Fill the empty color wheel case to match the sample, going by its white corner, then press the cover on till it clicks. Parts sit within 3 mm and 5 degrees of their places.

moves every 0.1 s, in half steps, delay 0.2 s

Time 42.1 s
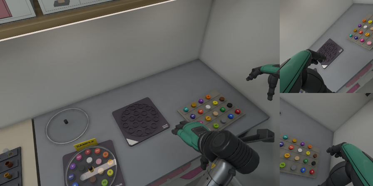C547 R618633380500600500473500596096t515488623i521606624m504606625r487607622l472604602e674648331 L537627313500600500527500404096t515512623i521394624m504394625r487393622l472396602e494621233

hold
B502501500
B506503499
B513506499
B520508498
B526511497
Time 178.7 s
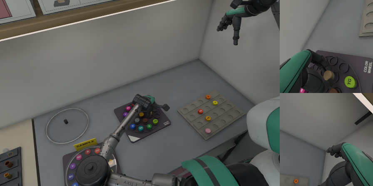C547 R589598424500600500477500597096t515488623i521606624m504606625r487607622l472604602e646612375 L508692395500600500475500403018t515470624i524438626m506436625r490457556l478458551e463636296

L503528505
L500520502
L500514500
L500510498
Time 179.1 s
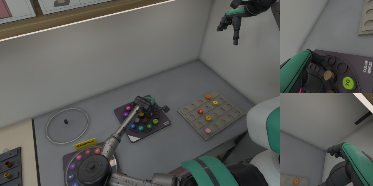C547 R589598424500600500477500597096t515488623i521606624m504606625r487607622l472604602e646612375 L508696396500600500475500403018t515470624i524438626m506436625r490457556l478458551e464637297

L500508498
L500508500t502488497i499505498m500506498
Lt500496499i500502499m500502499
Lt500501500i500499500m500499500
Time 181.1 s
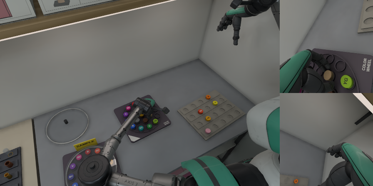C547 R589598424500600500477500597096t515488623i521606624m504606625r487607622l472604602e646612375 L508697396500600500475500403032t515477624i523430625m506430625r490460565l479461559e464638296

L525452491500502500500
L549450481t500501500i500498500m500499500
L574458472500504500500
L591470466500506500500
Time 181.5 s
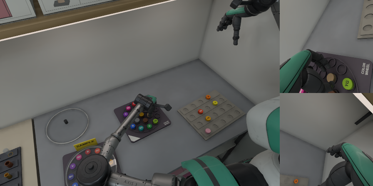C547 R589598424500600500477500597096t515488623i521606624m504606625r487607622l472604602e646612375 L513689394500600500474500403032t515477624i523430625m506430625r490460566l479461559e463636296

L602482461500508500500e508498527
L604488461500508500500
L606494460500508498500
L606498460500508498500
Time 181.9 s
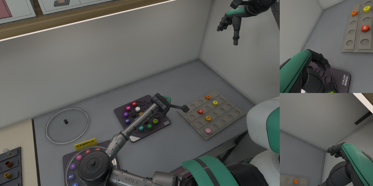C547 R589598424500600500477500597096t515488623i521606624m504606625r487607622l472604602e646612376 L532684386499600501469500405034t515477624i523428625m506429625r490460566l479461559e465636301

L606504458498510500500
L604506459498510500500
L604512461500508500500e538518559
L602514461500508498500
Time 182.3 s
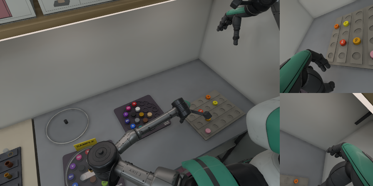C547 R589598424500600500477500597096t515488623i521606624m504606625r487607622l472604602e646612375 L553685378500600500463500407034t515477624i523428625m506429625r490460566l479461559e470640311

L593518465500508500500
L579520468500508500500
L564522474500506500500
L549520481500506498500
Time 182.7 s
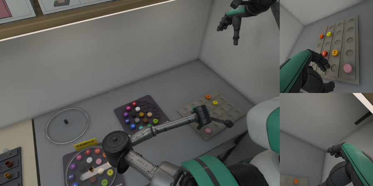C547 R589598424500600500477500597096t515488623i521606624m504606625r487607622l472604602e646612375 L572688371499600500458500409034t515477624i523428625m506429625r490460566l479461559e479644322

L532518487
L519514492
hold
L502502500500502500500
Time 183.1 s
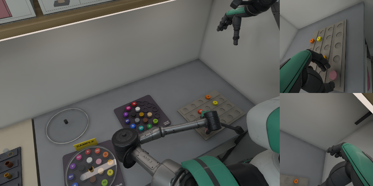C547 R589598424500600500477500597096t515488623i521606624m504606625r487607622l472604602e646612375 L579692367500600500456500410034t515477624i523428625m506429625r490460566l479461559e484648326

hold
hold
hold
L500514502
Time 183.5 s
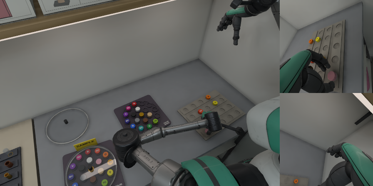C547 R589598424500600500477500597096t515488623i521606624m504606625r487607622l472604602e646612375 L579692367500600500455500411034t515477624i523428625m506429625r490460566l479461559e484648326

L501526504
L500528502
L500518500t500497500i500503500m500503500
L500510500t500494500i500505500m500505500
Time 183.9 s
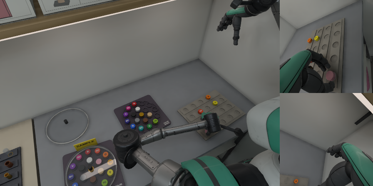C547 R589598424500600500477500597096t515488623i521606624m504606625r487607622l472604602e646612375 L579696368500600500455500411034t515477624i523428625m506429625r490460566l479461559e484650325

Li500505500m500505500
L500502500t500495500i500505500m500505500
Lt500495500i500505500m500505500e501494504
Lt500497499i500502499m500502499
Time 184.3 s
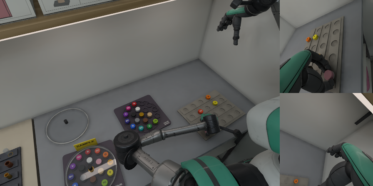C547 R589598424500600500477500597096t515488623i521606624m504606625r487607622l472604602e646612375 L579697368500600500455500411023t515472625i523434625m506434626r490460566l479461559e484650325

Lt501490497i500503499m500504498r500500498l500500498
Lt501484495i499506498m499507497r500500497
L500496500t501484495i499507498l501500497
L500482500t501484495i499508498m500509497r500500497
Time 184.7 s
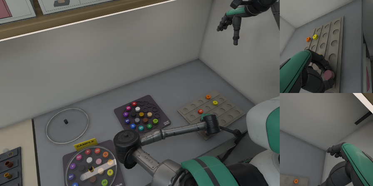C547 R589598424500600500477500597096t515488623i521606624m504606625r487607622l472604602e646612376 L579698368500600500455500411019t516470624i524435625m506435625r490460564l479461558e484650325

L496464501r500500497l501499498
L480454511500498500500l500500498
L457452520500496500500r500500497l500500498
L431460532500496500500
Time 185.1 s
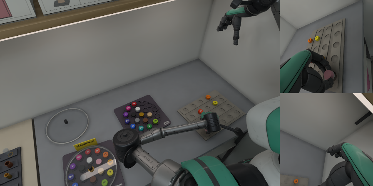C547 R589598424500600500477500597096t515488623i521606624m504606625r487607622l472604602e646612375 L578692369500600500456500410019t515469624i524436625m507436625r490460561l479460555e483647325

L414468539500496500500r500499497l500499498
L406478545500494500500
L402484546500494500500e458470450
L402490546500492500500r499499499l500499499
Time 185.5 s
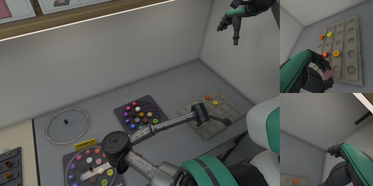C547 R589598424500600500477500597096t515488623i521606624m504606625r487607622l472604602e646612376 L562685376500600500459500409019t515469624i524436625m507436625r490459558l479460553e474642317

L402494546500492502500
L402498546500492502500
L402500546500492500500r500499499l500499499
L402504546500492500500
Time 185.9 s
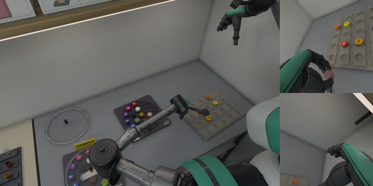C547 R589598424500600500477500597096t515488623i521606624m504606625r487607622l472604602e645612376 L543684386500600500463500407019t515469624i524436625m507436625r490459557l478459552e468637308

L402506546500492500500
L403510544500492500500
L405514543500492500500e493492487
L414516539502494502500
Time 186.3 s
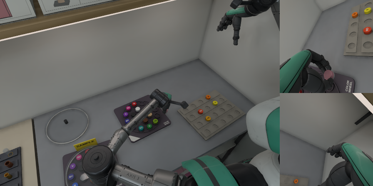C547 R589598424500600500477500597096t515488623i521606624m504606625r487607622l472604602e645612376 L523685396500600500469500405019t515469624i524436625m507436625r490458556l478458551e465636303

L426518535502494502500
L440520527500494500500
L455518520500494500500
L470514515
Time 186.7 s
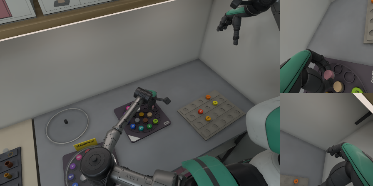C547 R589598424500600500477500597096t515488623i521606624m504606625r487607622l472604602e645613376 L507689403500600500473500404019t515469624i524436625m507436625r490458556l478458551e465636302

L483512508
hold
L498502500
hold
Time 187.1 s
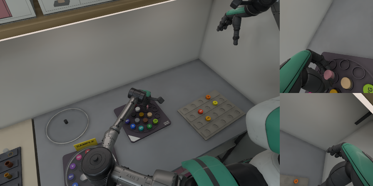C547 R589598424500600500477500597096t515488623i521606624m504606625r487607622l472604602e645613376 L503692405500600500474500403019t515469624i524436625m507436625r490458556l478458551e465637303

hold
hold
hold
L500512500
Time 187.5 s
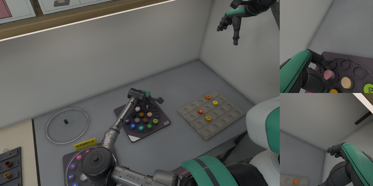C547 R589598424500600500477500597096t515488623i521606624m504606625r487607622l472604602e645613376 L503692405500600500474500403019t515469624i524436625m507436625r490458556l478458551e465637303

L498524502
L498528502
L500520500
L500514500
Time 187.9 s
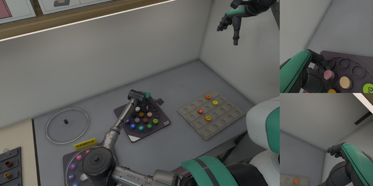C547 R589598424500600500477500597096t515488623i521606624m504606625r487607622l472604602e645613376 L503695406500600500474500403019t515469624i524436625m507436625r490458556l478458551e466638303

L500508500
L500508500
Lt501488497i499506499m499506498r500499500
Lt500496499i500502499m500502499
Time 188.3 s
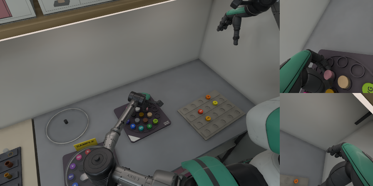C547 R589598424500600500477500597096t515488623i521606624m504606625r487607622l472604602e645613376 L503698406500600500474500403019t515470624i524436625m507436625r490458556l478458551e466639303

Lt500501500i500499500m500499500r500501500
Lt500501500i500498500m500498500r500501500
Lt500501500i500498500m500497501
Lt500502500i500497500m500497501
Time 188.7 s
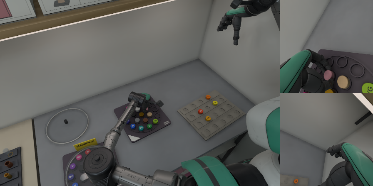C547 R589598424500600500477500597096t515488623i521606624m504606625r487607622l472604602e645613376 L503698406500600501474501403022t515472624i524435625m507436625r490458556l478458551e466639303

Lt500503500i500497500m501495501
Lm501494501
hold
Li500499500m500497500r500501502l500501501
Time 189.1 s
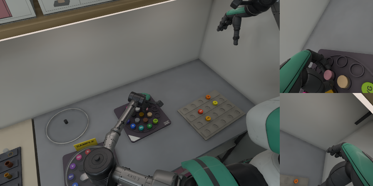C547 R589598424500600500477500597096t515488623i521606624m504606625r487607622l472604602e645613376 L503698406500600500474500403028t515474624i524432625m507432625r490458556l478458551e466639303

Lt500501500m499500500r500503503l501502505
Lr500501506l500501503
Lt500501500i500499500l501502505
Lr500500503l500501504
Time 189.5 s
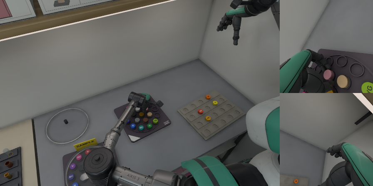C547 R589598424500600500477500597096t515488623i521606624m504606625r487607622l472604602e645613376 L503698406500600500474500403030t515475624i524431625m507429625r490461560l478460554e466639303

Lr500500502
L500496498r500500502l500500502
L500490498r500500502
L500476498r500500502
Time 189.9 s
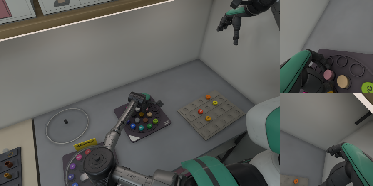C547 R589598424500600500477500597096t515488623i521606624m504606625r487607622l472604602e645613376 L503698406500600500474500403031t515476624i524430625m506430625r490460563l478461558e466639303

L506462499
L524452499
L550452495500502500500t500502500i500499500m500499500l501500501
L576458493500506500500r500500501e507486521
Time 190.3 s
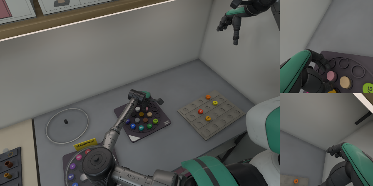C547 R589598424500600500477500597096t515488623i521606624m504606625r487607622l472604602e645612376 L504691405500600500475500403031t515476624i524430625m506430625r490460565l478461559e466638303

L596470491500506500500
L607480491500508500500
L610490490498508500500
L610494490500508500500
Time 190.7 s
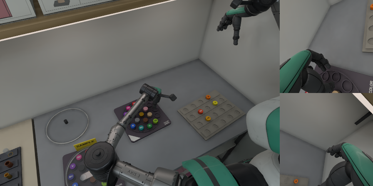C547 R589598424500600500477500597096t515488623i521606624m504606625r487607622l472604602e646612375 L522685403500600500471500404034t515477624i524429625m506429625r490460566l479461560e468636308

L612498490500508500500
L610504490500508498500e536506551
L610506490500510498500
L608510490500510500500
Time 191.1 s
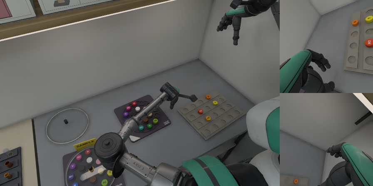C547 R589598424500600500477500597096t515488623i521606624m504606625r487607622l472604602e646612375 L544684401500600500465500406034t515478624i524429625m506429625r490460566l479461560e474638318

L606516489500508500500
L596520491500508500500
L584520492500508500500
L566520494500506500500e537510529
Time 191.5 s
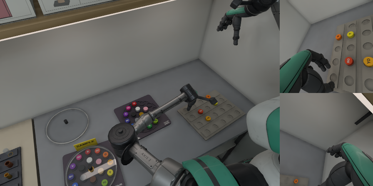C547 R589598424500600500477500597096t515488623i521606624m504606625r487607622l472604602e646612375 L565687399500600500460500409034t515478624i524429625m506429625r490460566l479461560e484641329

L550520493502504500500e529508520
L532518495502504500500
L520514498
L508508500
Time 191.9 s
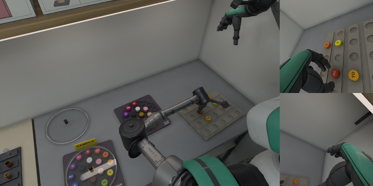C547 R589598424500600500477500597096t515488623i521606624m504606625r487607622l472604602e646612375 L576691398500600500456500410034t515478624i524429625m506429625r490460566l479461560e491643333

hold
hold
hold
L500512502
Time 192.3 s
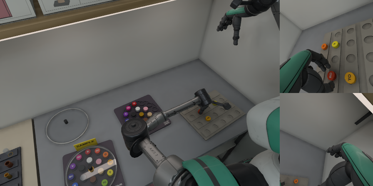C547 R589598424500600500477500597096t515488623i521606624m504606625r487607622l472604602e646612375 L578693398500600500456500410034t515478624i524429625m506429625r490460566l479461560e491644334

L503524503
L502526502
L500518500t500497500i500502500m500503500
L498510500t500495500i500505500m500505500
